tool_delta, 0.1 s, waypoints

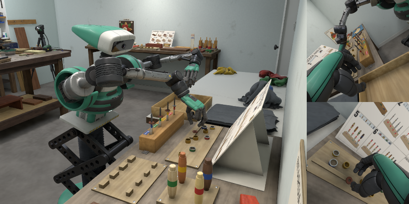R 188 462 1085, 0 100 0, 89 0 -45, 23, tips 15 28 124, 23 66 125, 6 66 125, -9 40 66, -22 39 59. L 182 375 1399, -13 94 -32, 35 34 87, 34, tips 15 -22 125, 21 -71 125, 4 -71 126, -12 -72 122, -27 -74 109. Base. Camera 524, 0 32 95, 100 0 0

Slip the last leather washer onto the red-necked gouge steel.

R500501506499500500504t500497500i500501500m500501500r500500500l501500500 L500500500500500499499t500500500i500500500m500500500l500499500 B500500500
